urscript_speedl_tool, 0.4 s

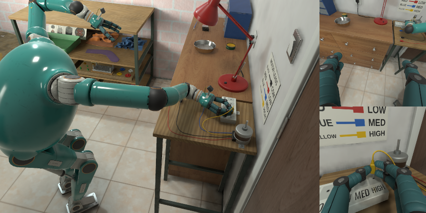R 345 735 868, 86 10 -50, -51 0 -86, 6, tips 0 -11 145, 12 12 146, -12 11 146. L -230 580 1315, 83 55 -7, -7 -3 -100, 126, tips 0 75 145, 12 -74 147, -12 -74 147. Base. Camera 797, 2 64 77, 100 -3 0

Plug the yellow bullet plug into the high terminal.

speedl(in_tool([-0.025, 0.002, 0.011, 0.00, 0.00, 0.00]), a=5) # right
rq_move(255) # right
set_thumb([0.000, 0.000, 0.000]) # right
set_index([0.000, 0.000, 0.000]) # right
set_middle([0.000, 0.000, 0.000]) # right
speedl(in_tool([0.000, 0.000, 0.000, 0.00, 0.00, 0.00]), a=5) # left
rq_move(0) # left
set_thumb([0.000, 0.000, 0.000]) # left
set_index([0.000, 0.000, 0.000]) # left
set_middle([0.000, 0.000, 0.000]) # left
set_base([0.000, 0.000, 0.000])
